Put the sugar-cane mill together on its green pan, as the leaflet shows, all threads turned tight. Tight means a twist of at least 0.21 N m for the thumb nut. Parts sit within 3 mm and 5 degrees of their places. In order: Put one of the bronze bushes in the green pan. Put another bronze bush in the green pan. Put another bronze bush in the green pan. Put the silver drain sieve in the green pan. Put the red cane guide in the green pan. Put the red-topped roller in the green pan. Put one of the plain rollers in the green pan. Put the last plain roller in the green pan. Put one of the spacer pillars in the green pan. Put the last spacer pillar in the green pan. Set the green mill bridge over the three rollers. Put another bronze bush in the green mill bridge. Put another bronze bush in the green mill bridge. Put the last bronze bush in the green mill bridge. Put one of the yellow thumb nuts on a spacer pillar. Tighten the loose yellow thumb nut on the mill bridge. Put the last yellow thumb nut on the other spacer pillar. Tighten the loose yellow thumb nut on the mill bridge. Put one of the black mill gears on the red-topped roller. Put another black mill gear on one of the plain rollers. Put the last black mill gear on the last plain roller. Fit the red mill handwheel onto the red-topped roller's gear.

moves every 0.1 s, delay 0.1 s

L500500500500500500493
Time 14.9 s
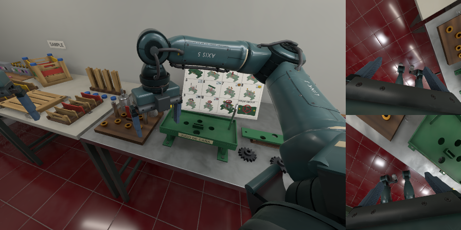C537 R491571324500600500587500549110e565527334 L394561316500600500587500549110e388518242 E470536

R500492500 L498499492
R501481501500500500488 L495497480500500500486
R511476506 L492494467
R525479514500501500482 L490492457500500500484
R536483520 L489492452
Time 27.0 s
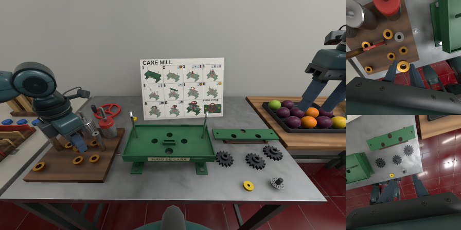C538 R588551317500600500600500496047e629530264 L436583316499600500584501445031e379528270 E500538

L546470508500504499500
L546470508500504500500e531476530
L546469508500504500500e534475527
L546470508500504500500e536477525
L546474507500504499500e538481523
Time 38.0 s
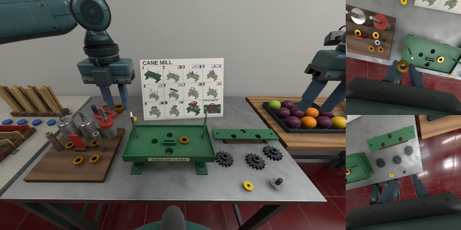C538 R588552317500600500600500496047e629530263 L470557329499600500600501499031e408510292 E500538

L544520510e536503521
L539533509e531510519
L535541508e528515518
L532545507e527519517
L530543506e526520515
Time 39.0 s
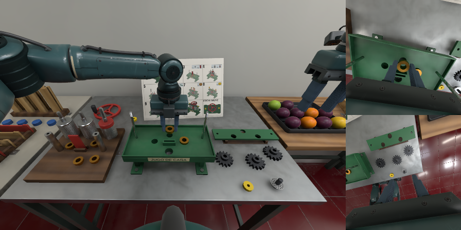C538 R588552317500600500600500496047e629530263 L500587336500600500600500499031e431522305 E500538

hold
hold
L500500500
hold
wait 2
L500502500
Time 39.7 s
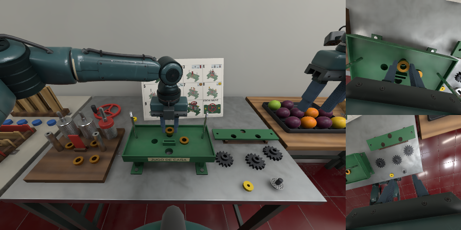C538 R588552317500600500600500496047e629530263 L499589336500600500600500499031e431522306 E500538

L500505500
L500507500
L500507500
L500508500
L500509500
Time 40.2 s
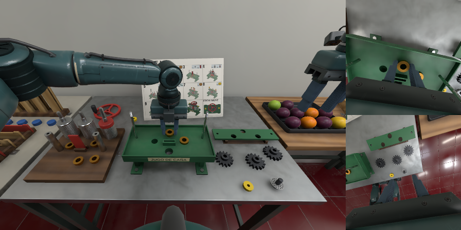C538 R588552317500600500600500496047e629530263 L499592336500600501600500499031e431524306 E500538

L500506500
hold
L500501500
hold
L500501500499500500510
hold
L500501500500500500500
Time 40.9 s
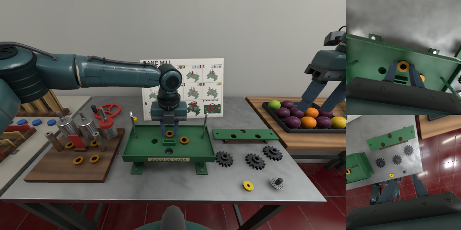C538 R588552317500600500600500496047e629530263 L499593336500600500600500499036e431525306 E500538

hold
hold
hold
L500495500
L499489500
L498480500500501500500e498488496
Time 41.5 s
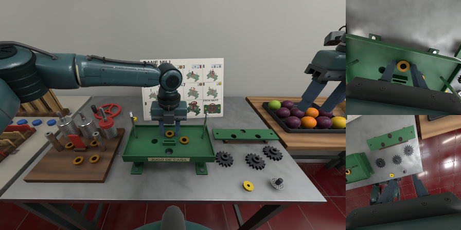C538 R588552317500600500600500496047e629530263 L499592336500600500600500499041e431525306 E500538

L495473499e495484494
L487464497500503500500e487482491
L479459495500506500500
L475457494500507500500
L473459493500507500503
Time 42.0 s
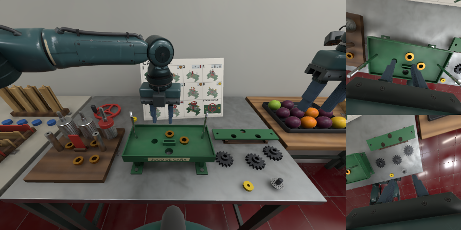C538 R588552317500600500600500496047e629530263 L491572334500600500600500492041e423515301 E500538

L469466492500508500500
L464475491499509500500e470492483
L458486490499511500500e465498481
L454496489500512500500e462505480
L453504489500512500500e462510479
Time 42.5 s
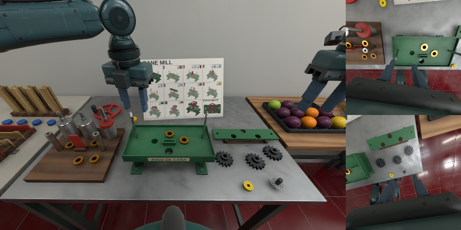C538 R588552317500600500600500496047e629530263 L470560329501600500596500473044e405513291 E500538

L455511489500511501500
L458520490500510501503
L461528490499510500500
L463532491499509500500
L464535492500509501500
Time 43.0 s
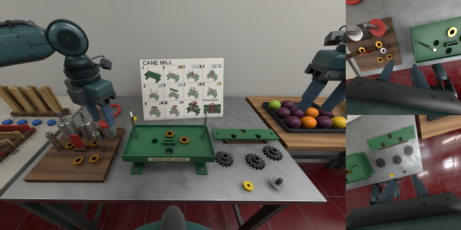C538 R588552317500600500600500496047e629530263 L448572323501600500589499455047e387523279 E500538

L467537492500509501500
L470539492500508500500e481518478
L478542494500505500500
L485543496500503500500
L491537498500502500500
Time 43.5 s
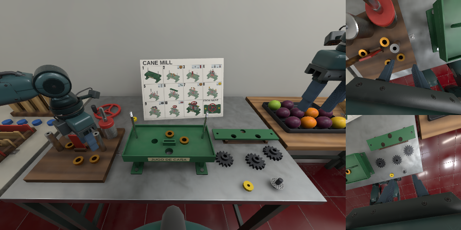C538 R588552317500600500600500496047e629530264 L434591320500600500583500445047e378532270 E500538

L495527499
L498516499
L499508500
L499503500
hold
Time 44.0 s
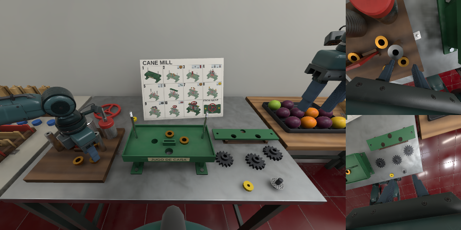C538 R588552317500600500600500496047e629530263 L432602319500600500582500443047e377537269 E500538

L500500500500501500500
hold
hold
L501508501
L502516501
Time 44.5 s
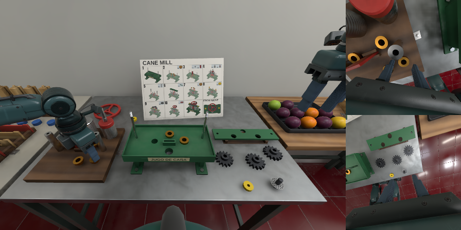C538 R588552317500600500600500496047e629530264 L432604320500600500582500443047e377537269 E500538

L501515501
L500508501
hold
hold
L500500500500500501460
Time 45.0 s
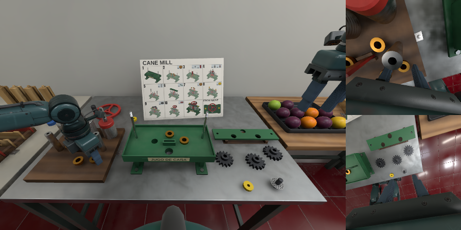C538 R588552317500600500600500496047e629530263 L433608320500600500582500443047e377539270 E500538

L500500500500500501460
L500500500500500500460
L500500500500500499466
hold
hold
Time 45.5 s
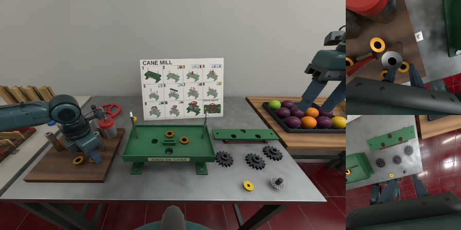C538 R588552317500600500600500496047e629530263 L433608320500600500582500443031e377539270 E500538

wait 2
L500487499
L500472500e499487496
L500460500
L502453500
L509453501500501500500
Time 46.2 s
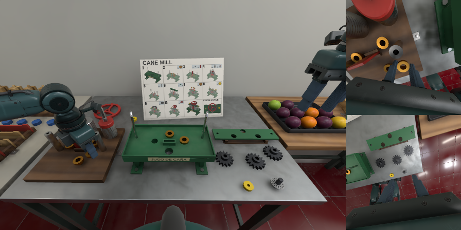C538 R588551317500600500600500496047e629530264 L433595320500600500582500443031e377533269 E500538

L518457503500502500500
L527462505500504501500
L534465506500506501500
L538466507500506500500e524477524
L538467506500506499500e528476523
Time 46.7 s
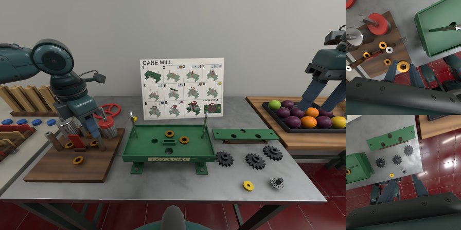C538 R588551317500600500600500496047e629530264 L446573322499600500578501437031e387523279 E500538

L538467506500506499500e529478521
L539470506500506500500e531481521
L542478507500507500500e534484522
L545488508500507500500e536487522
L545501508500507499500e535494521
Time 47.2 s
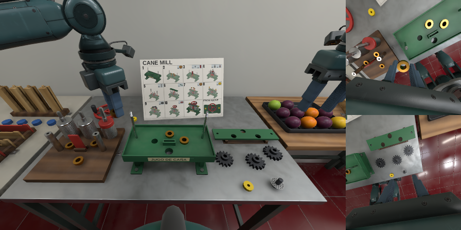C538 R588552317500600500600500496047e629530264 L465559325499600500571500429031e400514288 E500538

L542513507500507499500e532501519
L530529505501505500500e522510516
L519543503501503500500e512516513
L512549502500502499500e505520511
L508548501e504521510
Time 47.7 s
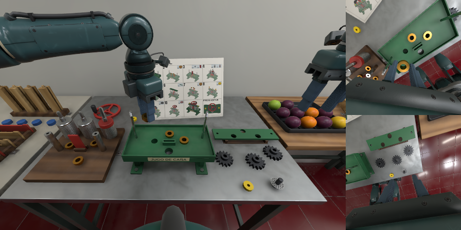C538 R588551317500600500600500496047e629530264 L484569328499600500563500422031e415516298 E500538

L504539500500501500500e503517507
L501527499
L500516500
L500508501
L500503500
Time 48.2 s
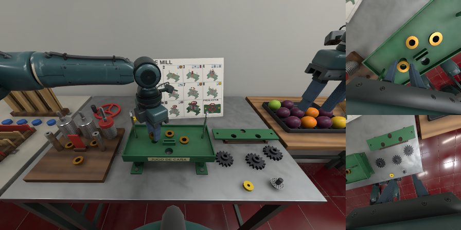C538 R588551317500600500600500496047e629530264 L486588328500600500561500421031e416525302 E500538

hold
hold
hold
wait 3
L500503500
L501505500
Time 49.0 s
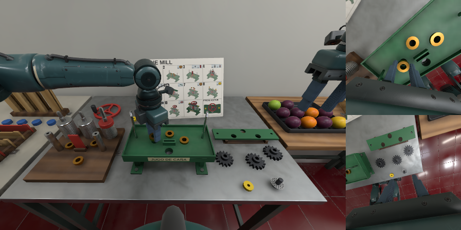C538 R588551317500600500600500496047e629530264 L486588328500600500562500421031e416525302 E500538

L501507500
L500507500
L500508500
L500508500
L500505500
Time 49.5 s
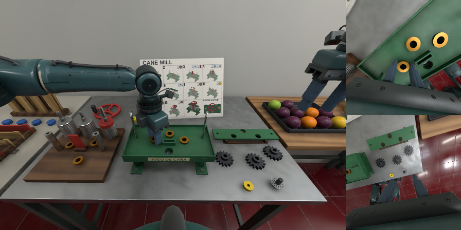C538 R588551317500600500600500496047e629530264 L487593328500600500562500421031e416527303 E500538

hold
hold
L500502500500500500510
hold
hold
hold
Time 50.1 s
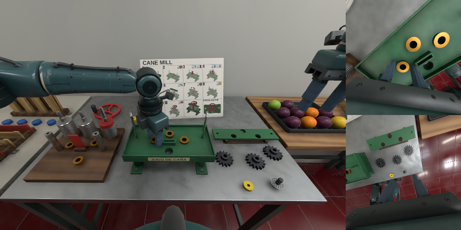C538 R588551317500600500600500496047e629530264 L487593328500600500562500421041e416527303 E500538

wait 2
L500495501
L500489501
L500479500
L499471499e499484495
L498460500500499500500e499479493
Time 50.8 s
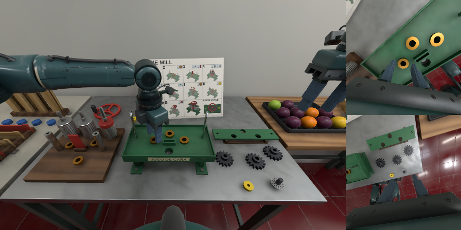C538 R588551317500600500600500496047e629530263 L486585328500600500562500421041e416523301 E500538

L496453500500498500500e498478492
L493452499500497500500e496480491
L487456498500496500500e492482489
L476469497500492500500e483488486
R500502499 L465482495500488500500e472495482
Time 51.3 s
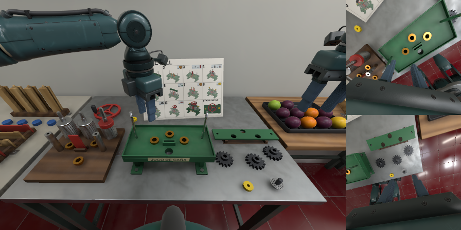C538 R588552317500600500600500496047e629530263 L482563328500600500566500425041e414515297 E500538

R499511496 L456492493499485500500e465501479
R498523493500500500495 L451498493500483500500e462504475
R498534489500499500500 L449501493500482501500
R498541487500499500496 L448501493500482501500
R497544486 L449501493499483500500
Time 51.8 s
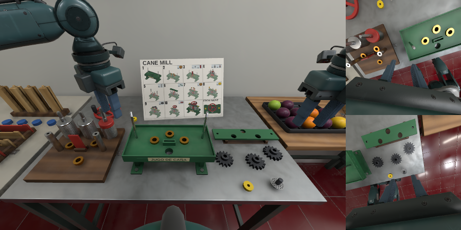C538 R588566313500600500600500497039e632536258 L454560324500600501587500451041e392517282 E500538

R497545485500499500496 L449501492499483500500
R497545485 L448501492500482501500e473511468
R498544486500499500497 L448500493500482501500e476511468
R497544486 L449500493500482500500e479514469
R497543486500499500500 L451501493500483500500e482515471
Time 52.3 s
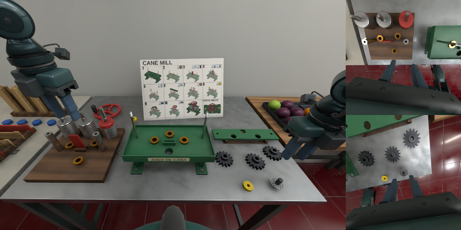C538 R586588306500600500600500498032e635541250 L428560320500600500598500479041e379522268 E500538

R498534489 L461501494500487501500
R499523492 L473501496500491501500
R499514496 L484500498500494500500
R499507498 L491500499500497500500
R500503499 L496500500
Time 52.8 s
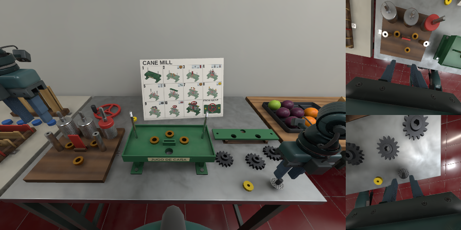C538 R585602301500600500600500499032e636544245 L412561318501600500600499499041e373528257 E500538

hold
hold
hold
hold
R500512500
R501523500
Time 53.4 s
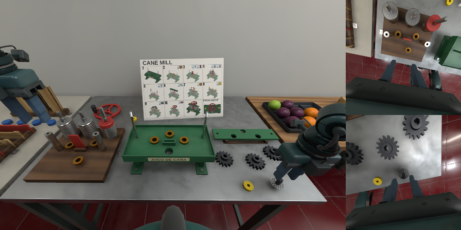C538 R585604301500600500600500499032e636545245 L412561318500600500600500499041e373529257 E500538

R501522501
R500514501
R500508500
R500505500
hold
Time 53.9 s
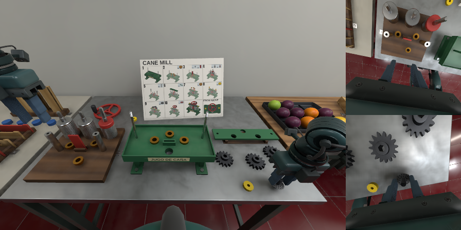C538 R586612301500600500600500499032e636546246 L412561318500600500600500499041e373529257 E500538

hold
R500500500500500500468
hold
hold
hold
hold
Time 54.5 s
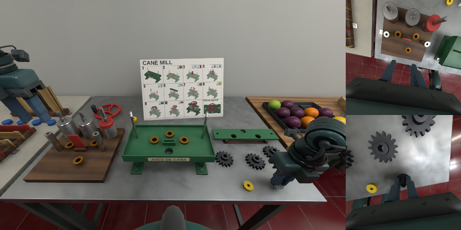C538 R586612301500600500600500499013e636546246 L412561318500600500600500499041e373529257 E500538

hold
hold
hold
R495490501
R488480502
R474474505 L500500500
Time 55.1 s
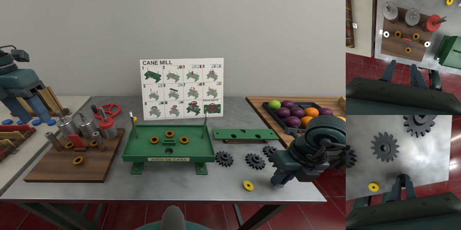C538 R583608301500600500600500499012e636545248 L412561318500600500600500499041e373529257 E500538

R463473508e491491536 Le500500500
R458473509
R457473509
R457473508
R457473509
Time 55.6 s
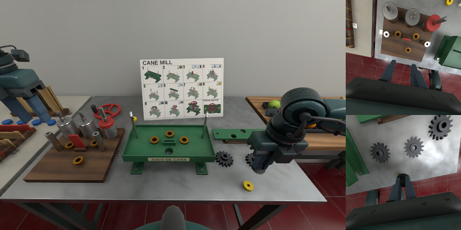C538 R561593306500600500600500499012e627540270 L412561318500600500600500499041e373528257 E500538

R457475509
R455479509e468483539
R454485509e465485537
R452491510e462488535
R451495510
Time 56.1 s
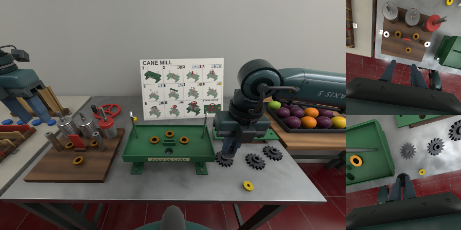C538 R539583310501600499600499499012e613533287 L412561318500600500600500499041e373528257 E500538

R450497511
R449498511
R449499510
R450499510
R453500510
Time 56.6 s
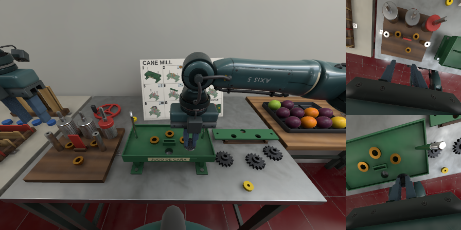C538 R509582316501600499600499499012e583530305 L412561318500600500600500499041e373528257 E500538

R466504508
R481508504
R492509502
R498507501
hold
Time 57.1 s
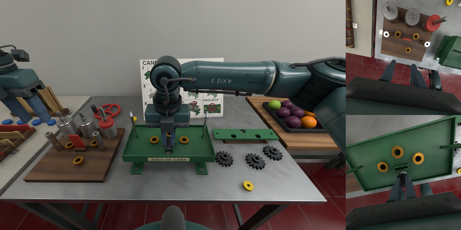C538 R498585318500600500600500499012e573532308 L412561318500600500600500499041e373528257 E500538

hold
hold
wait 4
R500506498e501500500
R500511497e501501500
R500511498
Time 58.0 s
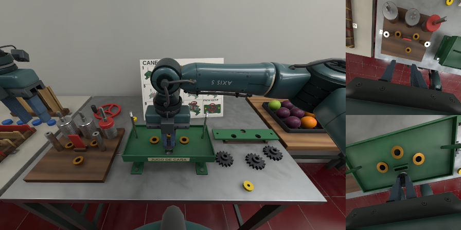C538 R498586318500600500600500499012e573532308 L412561318500600500600500499041e373528257 E500538

R500509500
R500509500
R500510500
hold
hold
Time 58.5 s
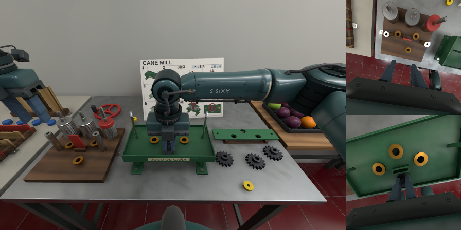C538 R498592317500600500600500499012e573534308 L412561318500600500600500499041e373528257 E500538

hold
R500500500500500500510
R500500500500500500509
hold
hold
